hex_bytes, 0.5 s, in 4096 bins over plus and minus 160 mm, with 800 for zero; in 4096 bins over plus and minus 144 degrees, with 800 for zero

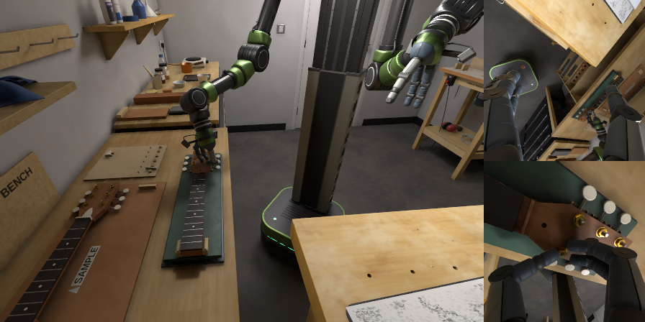R -145 505 744, -9 99 12, -60 -15 78, 12, tips 0 -16 129, 12 12 130, -12 14 130. L 397 208 573, -24 96 -17, -78 -29 -56, 126, tips 0 75 145, 12 -74 147, -12 -74 147. Base. Camera 557, -1 56 83, 100 2 0

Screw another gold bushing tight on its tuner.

7DE7B07EB80588148CE7A80080480C800800800800800800800800800800800800000800800800800800800800800800800800800
